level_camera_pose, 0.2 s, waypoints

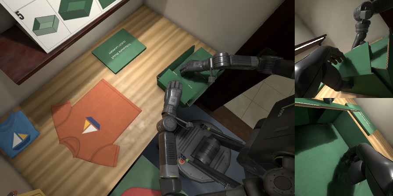R 290 841 466, -3 100 0, -95 -3 31, 27, tips 16 29 122, 20 71 125, 4 71 125, -12 73 122, -28 75 110. L 195 764 334, 18 74 65, -20 68 -71, 63, tips 15 -7 124, 21 -86 125, 4 -85 125, -12 -86 122, -28 -88 109. Base. Camera 857, 6 93 36, 100 -6 0
R572710366497600500405497531027t500500500i500500500m500500500r500500500l500500500 L549691333518574565480568429063t500500500i500500500m500500500r500500500l500500500 B500500500

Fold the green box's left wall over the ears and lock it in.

R574714366500600500405500530034t498493502i500500501m500501501l500501500 L549692334519576562478564427061t500498500i500502500
